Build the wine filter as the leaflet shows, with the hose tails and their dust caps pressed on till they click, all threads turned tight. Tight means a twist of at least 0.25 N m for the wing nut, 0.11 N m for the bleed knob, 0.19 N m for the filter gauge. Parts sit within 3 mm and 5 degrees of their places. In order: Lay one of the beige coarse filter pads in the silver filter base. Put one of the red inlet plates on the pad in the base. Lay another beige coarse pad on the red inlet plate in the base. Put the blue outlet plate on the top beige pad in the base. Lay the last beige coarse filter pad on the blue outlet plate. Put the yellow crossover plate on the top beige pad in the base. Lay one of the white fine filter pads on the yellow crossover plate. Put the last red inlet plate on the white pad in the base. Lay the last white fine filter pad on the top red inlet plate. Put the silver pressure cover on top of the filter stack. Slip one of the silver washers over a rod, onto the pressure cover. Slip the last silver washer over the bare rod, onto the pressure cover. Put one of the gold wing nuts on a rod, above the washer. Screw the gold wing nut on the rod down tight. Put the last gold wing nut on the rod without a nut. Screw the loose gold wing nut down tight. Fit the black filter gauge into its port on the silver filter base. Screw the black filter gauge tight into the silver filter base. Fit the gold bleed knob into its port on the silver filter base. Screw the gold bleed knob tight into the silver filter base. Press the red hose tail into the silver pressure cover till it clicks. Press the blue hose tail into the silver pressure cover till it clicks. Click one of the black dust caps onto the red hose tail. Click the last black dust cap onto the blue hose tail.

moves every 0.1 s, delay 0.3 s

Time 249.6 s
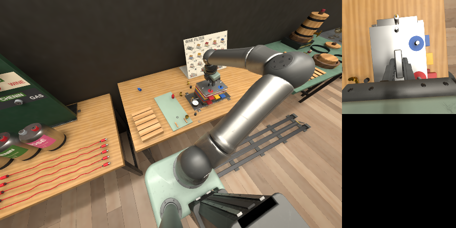C556 R576635406535592516542499409016e583546318

R499500500
R499500500
hold
hold
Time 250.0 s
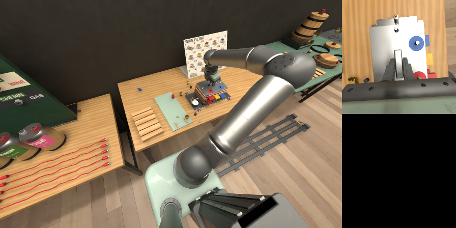C556 R577636406535592516542500409016e583547318

hold
R499499500
R499501500
hold
R500501499500500500514
hold
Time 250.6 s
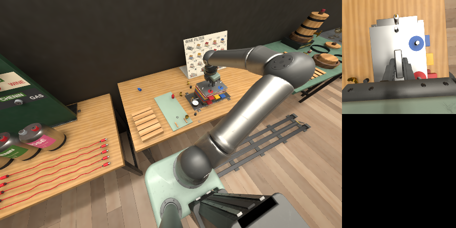C556 R577636406535592516542500409016e583547318

hold
R500500500
hold
hold
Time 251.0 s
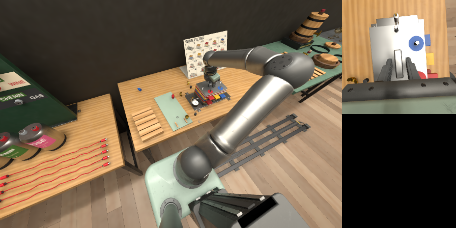C556 R577637406535592516542500409030e584547318

R499479498500501500500
R497460492501503501500
R490464475502509505500e489474472
R483479460502514508495
R479490451503518509500
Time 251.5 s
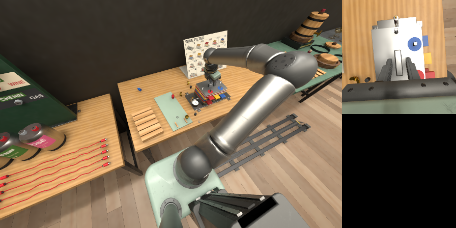C556 R576634406535592516541500409030e583546317

R478498448503521510500
R477503447502523511500
R477507447501524512500
R478515449500525512500
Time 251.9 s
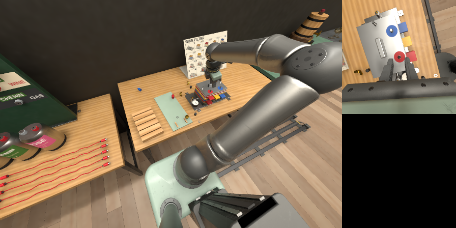C556 R569622387528595513518508402025e578534302

R480525453499525511500
R482536461499524510500
R485543468498522510500
R488546474498520509500
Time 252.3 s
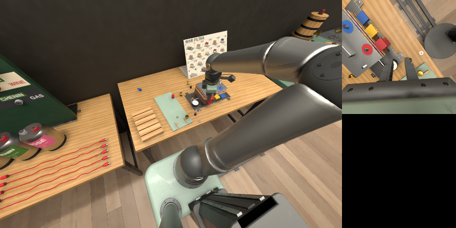C556 R560627365515599507480510403025e570525286

R491545479498516506500
R493537486498510504500
R496527493499506502500e506507519
R499514498e501503511
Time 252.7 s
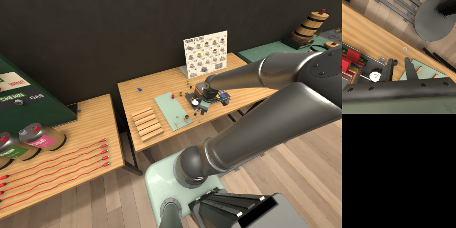C556 R554646351503600501449503414025e571525286

R500504500e500501504
hold
hold
R500514500500500501500
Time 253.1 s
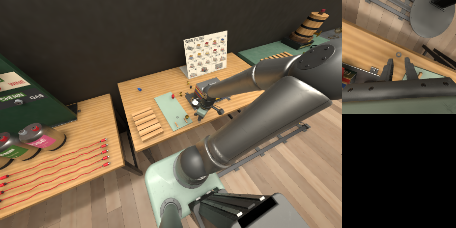C556 R552656348500600500442500418025e573528294

R500527500
R499525501
R499515500
R500507500
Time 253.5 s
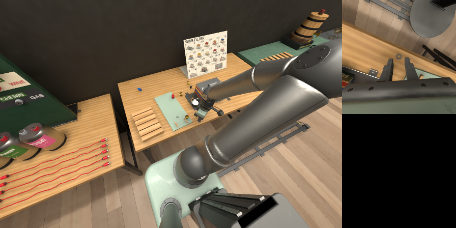C556 R552661348500600500442500419025e575530296

R500502500
hold
hold
R500500500500500500495
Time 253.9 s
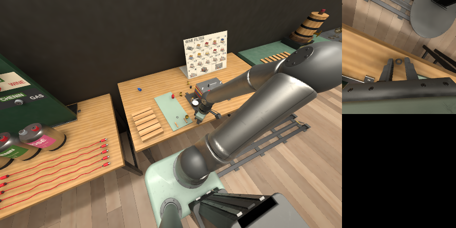C556 R552667348500600500442500418025e577534303

hold
R500500500500500500495
hold
R500500500500500500495
hold
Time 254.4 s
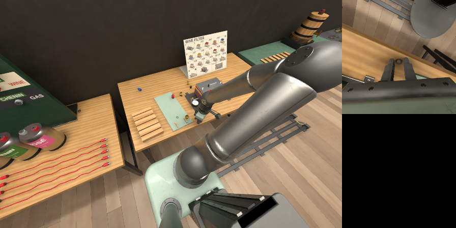C556 R552667348500600500442500418020e577534303

hold
hold
R501479504500502500500
R502457510500506500500
R502448515500514500500
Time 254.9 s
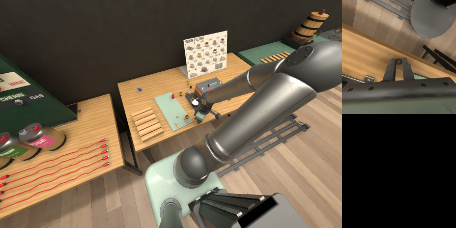C556 R552667348500600500442500418014e577534303

R503448522500521500500e477482478
R504450529500526501500e477486489
R504454535500530501500
R505463544499532500500
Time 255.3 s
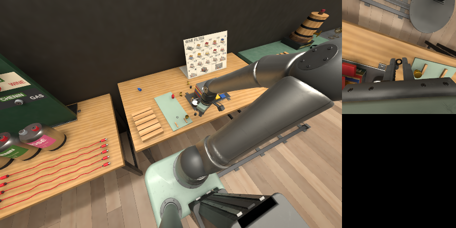C556 R553649354500600500430500428014e572528292

R507474552500531500500
R508487557500530500500
R508496556500528500500
R506503550500522500500
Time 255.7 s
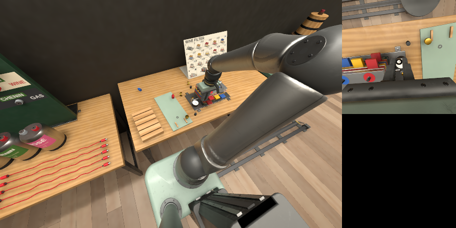C556 R555630371500600500406500467014e565524293

R505507539501515500500
R503510523501509499500e511517520
R501512510
R501508502
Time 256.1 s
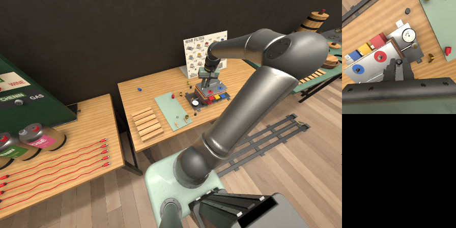C556 R558629394499600499400499504014e570533310

hold
hold
hold
R499503500
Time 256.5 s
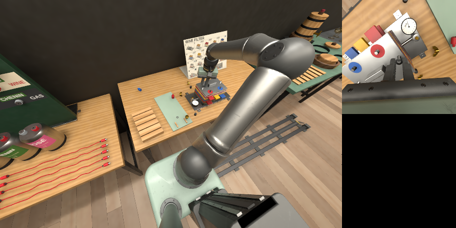C556 R558633398500600500400500509014e573538316

R499505500501500500500
R500505501
R501504500
R500503500
hold
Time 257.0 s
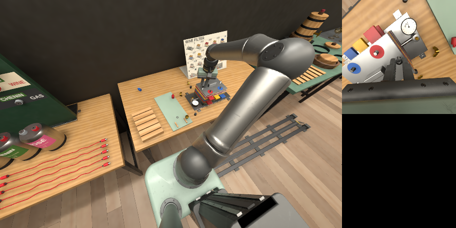C556 R558634398500600500400500509014e573538317

hold
R500504500
R500507500
R500508500
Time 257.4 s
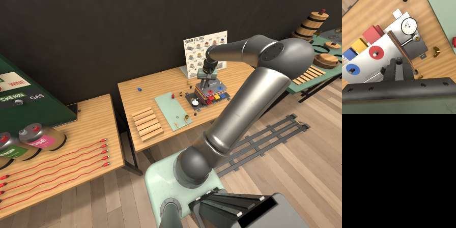C556 R558635398500600501400500509014e573538317

R500507500
R500505500
R500502500500500500510
R500500500500500500509
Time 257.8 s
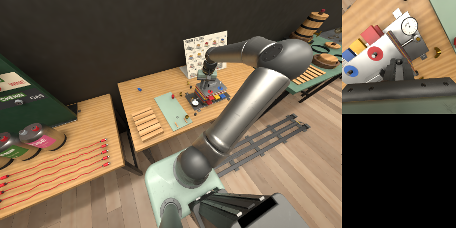C556 R558638398500600501400500509014e574539318

hold
hold
hold
hold
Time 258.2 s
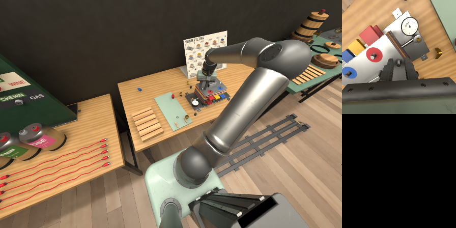C556 R558639398500600501400500509023e574540318

R493485494500499500500
R485472486500496500500
R475477475500486500500
R467491468500477500503e488482477
R465497467500473500500e489485480
R467499469499471500500e492489483
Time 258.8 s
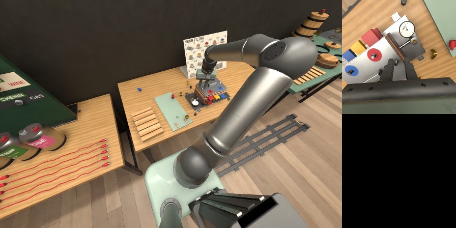C556 R555633395500600501400500506023e572536314

R469500470499470500500
R469501470500470500500
R467504469500471500500
R467509469499472500500
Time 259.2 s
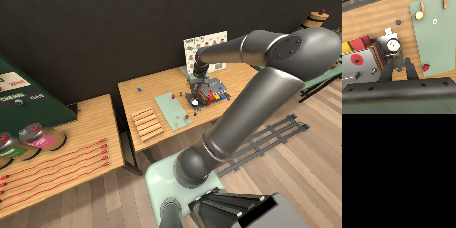C556 R541630381500600501406500467026e567529305

R468519470499477501500
R471529472499484501500
R477536478500491500500
R483540485500497500500
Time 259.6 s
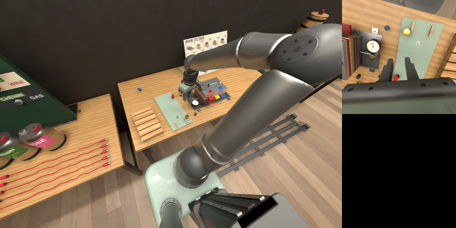C556 R526632367500600501430501429026e566526300

R490535491
R496526496
R499513498
hold
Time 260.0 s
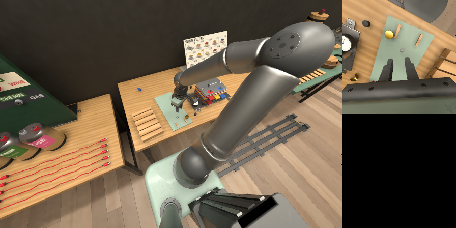C556 R516647357500600500442500418026e563528308

R500500500
hold
R500502501
R501514500
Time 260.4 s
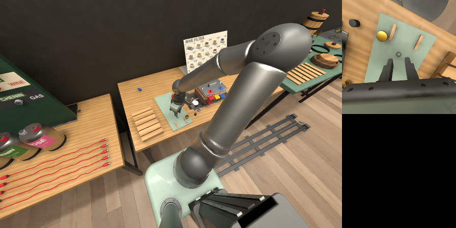C556 R515654355500600500442500419026e562531314

R501526500
R500524500
R500516500
hold
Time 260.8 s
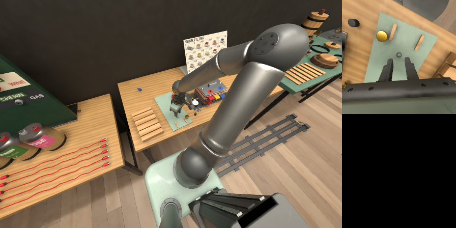C556 R515657356500600500442500419026e562532316

R500502500
hold
hold
R500501500500500500495
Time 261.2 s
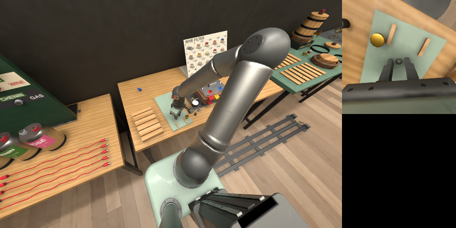C556 R515665355500600500442500419026e561535322

hold
R500501500500500500495
hold
R501501500500500500495
hold
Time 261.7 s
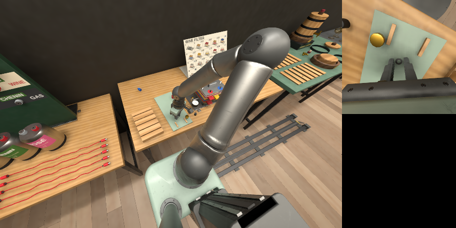C556 R515665356500600500442500419021e561535322

R500501500500500500496
hold
R500501500500500500496
R500501500500500500505
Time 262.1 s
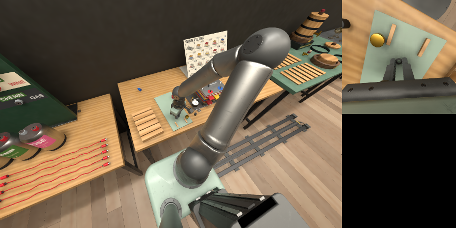C556 R515665355500600500442500419014e561535322

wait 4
R503480503500502500500
R508459506500505500500e504480464
R513450509500510500500
R517450513500515500500
R523452517500519500500
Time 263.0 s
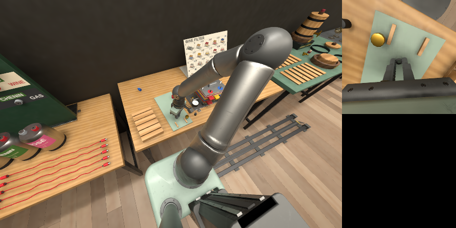C556 R515661356500600500441500419014e562534319

R528456520500522500500
R535466526499524501500
R540476529499525501500
R544487532500526500500
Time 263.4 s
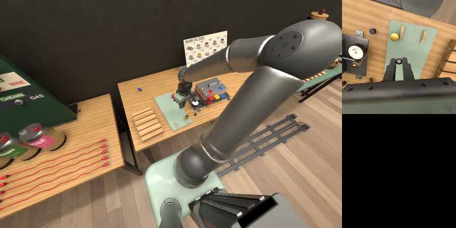C556 R523640362500600501425501434014e562525302

R545495533500527499500
R547499534500527499500
R546500534500526500500e512514519
R546500533501526500500
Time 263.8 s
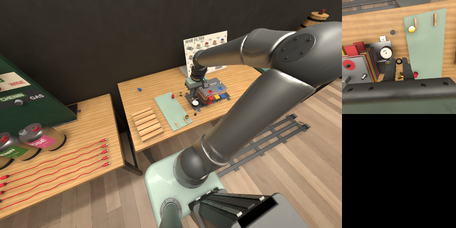C556 R537629372499600500408499462014e565526299

R545500534501526499500
R546500534500525499500e521523522
R545501534500523500500e524528522
R546501533501522500500e525532521
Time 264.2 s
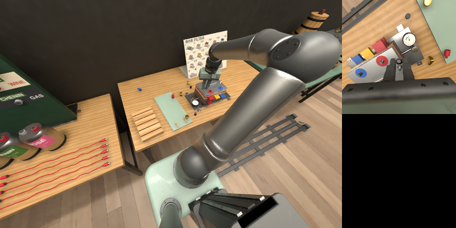C556 R561628390499600500400499507014e571532308

R543502531501519499500e523534521
R536504526500514499500e518531519
R526507520500510500500
R515510512501506500500
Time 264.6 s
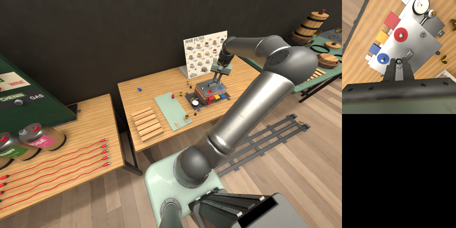C556 R581628405499600500410499543014e581545318

R506512505
R502507501500501499500
hold
R500500500500500500500
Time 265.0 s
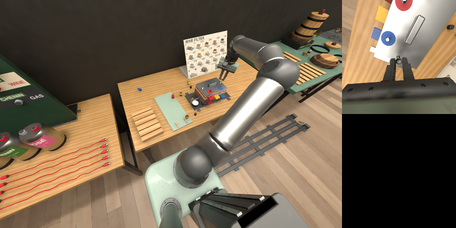C556 R592630413499600500418499557014e586556325

hold
hold
R500502500
R500504500499500501500
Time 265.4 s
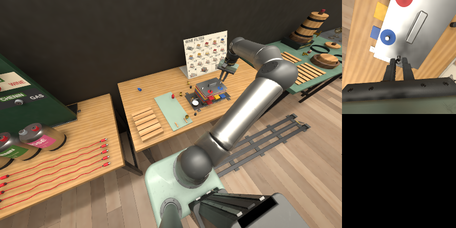C556 R593633414500600500419500558014e587556326

R500505500
R500504501
hold
hold
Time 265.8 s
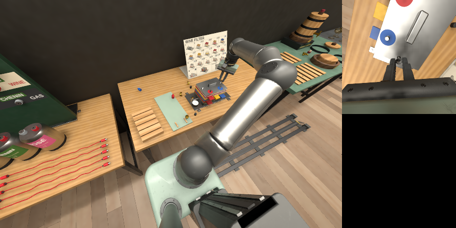C556 R593634414499600499419500558014e587557326

hold
R500503500
R500507500
R500509500
R500508500
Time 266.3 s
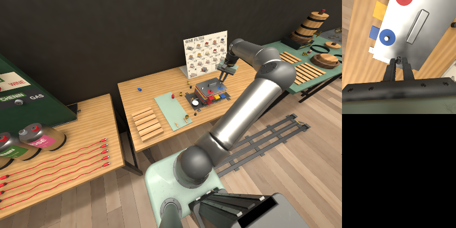C556 R594635414499600499419500558014e587558327

hold
R500501500500500500510
R500500500500500500509
hold
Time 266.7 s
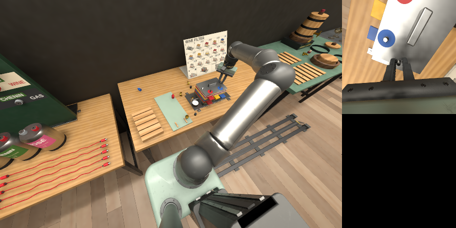C556 R593639414499600499419500558014e588559327

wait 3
R497478501500498499500
R493459503500494497500
R479464510499484493500
R467479517497476489536
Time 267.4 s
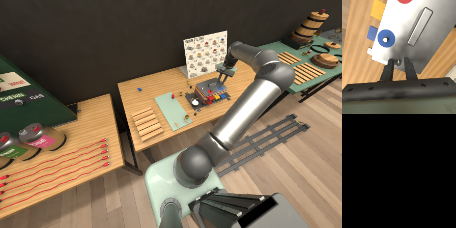C556 R594639414499600499419500558023e588559327

R462490520495472487500
R465495518494471487500
R467499517492472487500
R468500517491472487500e477510524
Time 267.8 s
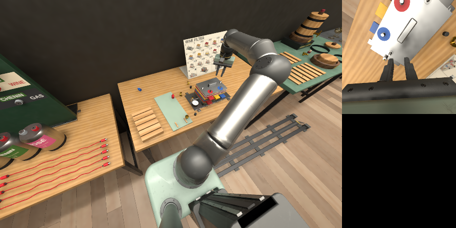C556 R585624418510600498408509538023e580554330

R469499517490473488500e477513524
R471500515489474488500
R471502515487474488500
R471505515485474488500
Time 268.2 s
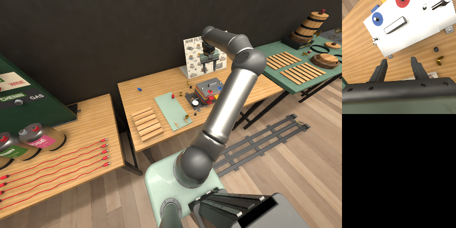C556 R570623426531595496405531493059e569556340

R472509514484475489500
R474513513483476489500
R477519513482477488500
R478525512481478488500e471533520
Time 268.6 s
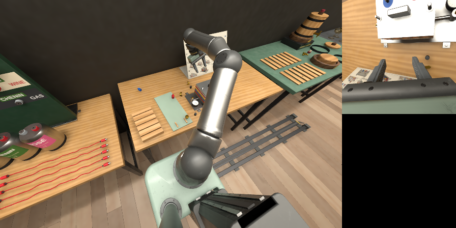C556 R556624433550587494423540450059e555563351

R481530510480479489500e473536518
R484534509479480489500
R484538508478481489500
R485539508480484490500
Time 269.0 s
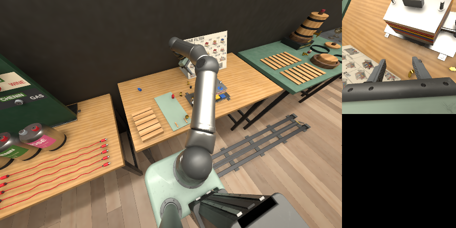C556 R545632439566574493455532417059e541575360

R490534506486489493500
R494526503492494496500
R498515501496497499500
hold
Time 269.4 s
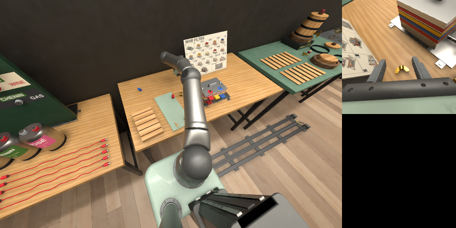C556 R538649442580560491484507402059e526593366

hold
hold
R505512499
R510523498501501500500
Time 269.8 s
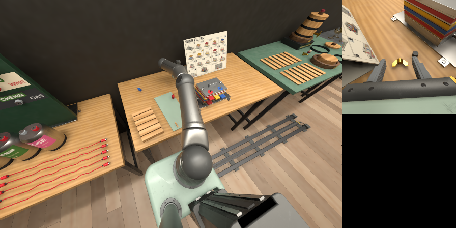C556 R537656443582556492490500401059e522600367

R510522499
R507514500
R503506500
R501502500
